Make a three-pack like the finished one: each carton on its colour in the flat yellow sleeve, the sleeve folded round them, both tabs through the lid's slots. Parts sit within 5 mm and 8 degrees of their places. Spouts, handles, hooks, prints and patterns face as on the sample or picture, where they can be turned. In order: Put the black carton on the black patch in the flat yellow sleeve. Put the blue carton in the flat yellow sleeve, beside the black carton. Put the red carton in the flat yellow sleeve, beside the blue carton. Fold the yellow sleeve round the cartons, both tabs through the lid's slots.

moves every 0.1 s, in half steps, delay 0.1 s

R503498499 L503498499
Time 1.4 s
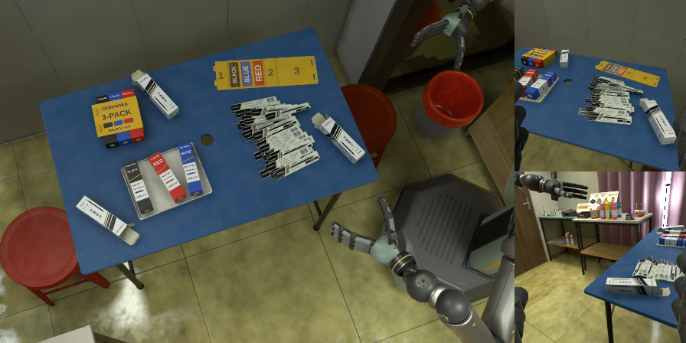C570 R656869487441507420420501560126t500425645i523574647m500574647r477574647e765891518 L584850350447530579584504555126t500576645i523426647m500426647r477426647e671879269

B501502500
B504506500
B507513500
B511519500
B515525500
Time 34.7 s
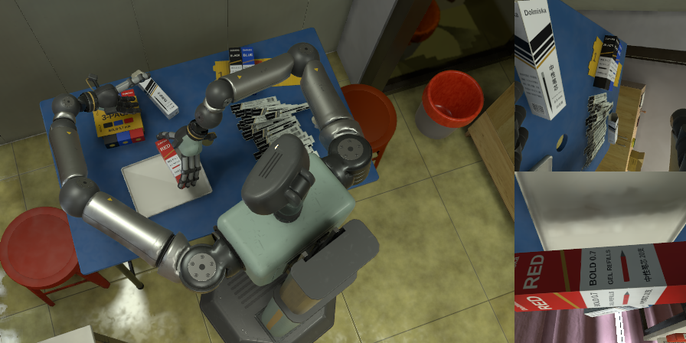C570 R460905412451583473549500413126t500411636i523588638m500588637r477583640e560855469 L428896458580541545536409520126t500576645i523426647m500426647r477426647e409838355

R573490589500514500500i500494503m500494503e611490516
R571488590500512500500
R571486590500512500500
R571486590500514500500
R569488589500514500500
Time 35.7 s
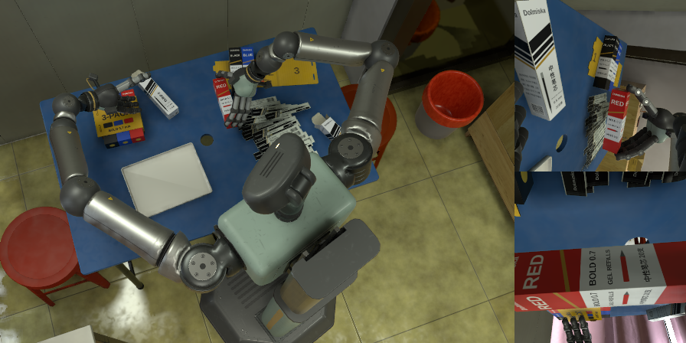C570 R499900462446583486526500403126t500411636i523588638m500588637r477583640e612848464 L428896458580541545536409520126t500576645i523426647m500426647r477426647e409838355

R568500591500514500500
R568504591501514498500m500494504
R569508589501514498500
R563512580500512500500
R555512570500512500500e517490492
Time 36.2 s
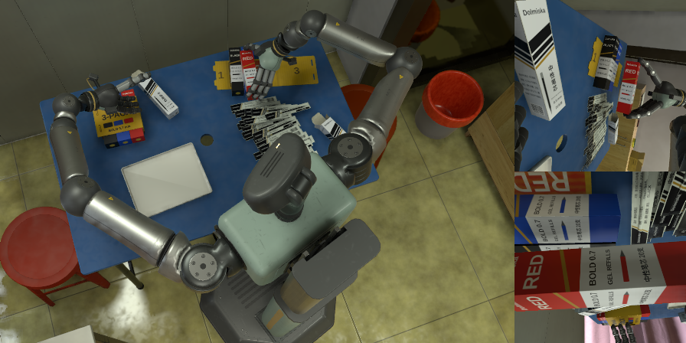C570 R518902488444583492513500401126t500411636i523588638m500588638r477583640e624846458 L428896458580541545536409520126t500576645i523426647m500426647r477426647e409838355

R540510552501508498500
R525504532503506499500
R513502513
hold
hold
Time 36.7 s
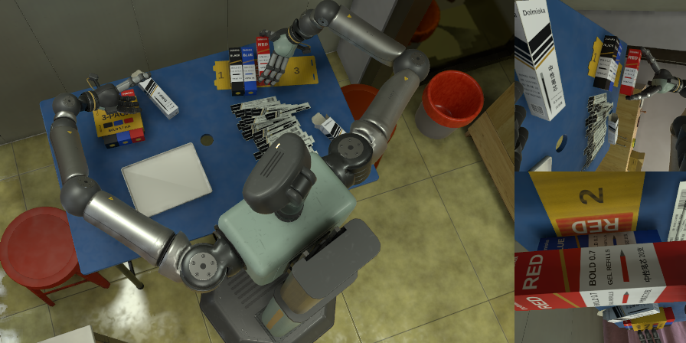C570 R526904498444583496508500400126t500411636i523588638m500588638r477583640e626845457 L428896458580541545536409520126t500576645i523426647m500426647r477426647e409838355

hold
hold
hold
R496496495
hold
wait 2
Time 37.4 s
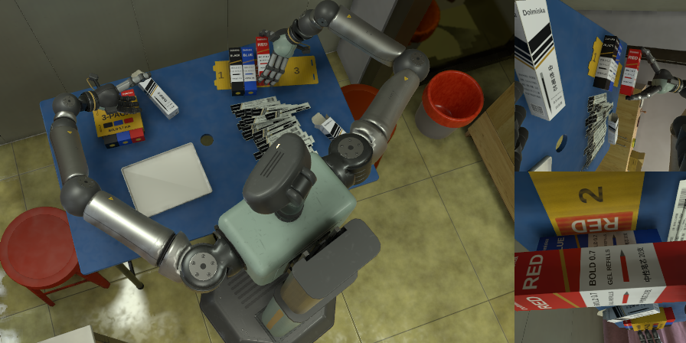C570 R526904498444583496507500400126t500411636i523588638m500588638r477583640e626845457 L428896458580541545536409520126t500576645i523426647m500426647r477426647e409838355

R499512497
R498530499
R497542498
R495548497
R495546497500500500500i500494504m500493504r500499501
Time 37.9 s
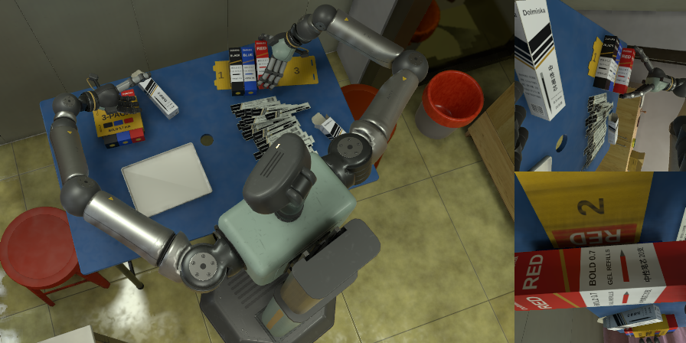C570 R525913498444583496508500400126t500411636i523588638m500588638r477583640e625848457 L428896458580541545536409520126t500576645i523426647m500426647r477426647e409838355

R495540497t500505503i500495503m500495503
R497528498t500502501i500498501m500498501r500499500
R497516498t500500499i500500499m500500499r500501499
Rt500499499i500501499m500501499
R499500497i500501499m500501499r500503498
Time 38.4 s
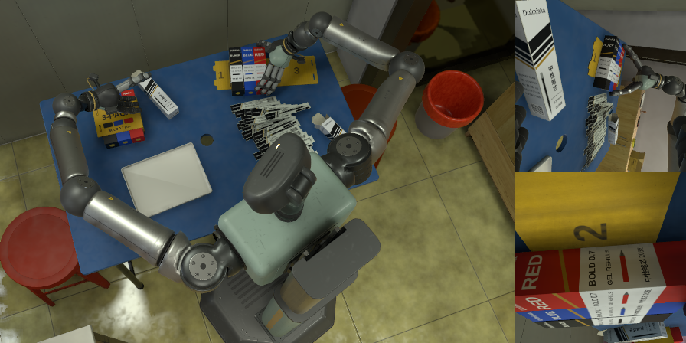C570 R524921498444583496508500400126t500409634i523589637m500589637r477582640e624850458 L428896458580541545536409520126t500576645i523426647m500426647r477426647e409838355

Rt500499500i500501499m500501499r500503498
Rt500497498i500504497m500503497r500504497
Rt500496497i500505497m500505497r500504497
Rm500504498
Rt500498498i500502499m500503498r500505497
